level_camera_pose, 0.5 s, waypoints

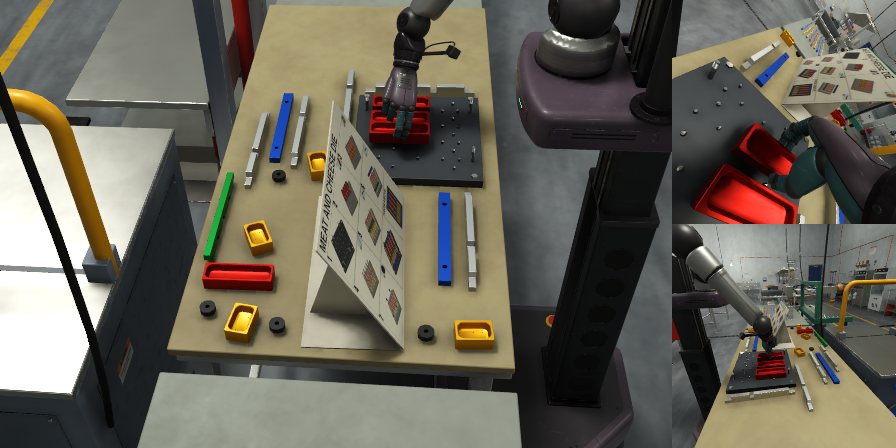R 114 1140 1490, -17 98 1, -9 -1 -100, 40, tips 15 19 124, 24 74 126, 7 74 125, -10 42 56, -22 42 51. Base. Camera 2058, -2 70 72, 100 3 0
R528785623483598501491499400040t500500500i500500500m500500500r500500500l500500500 B500500500

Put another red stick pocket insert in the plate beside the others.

R528788623482598501491499400025t503529492i499485497m499486496r500499501
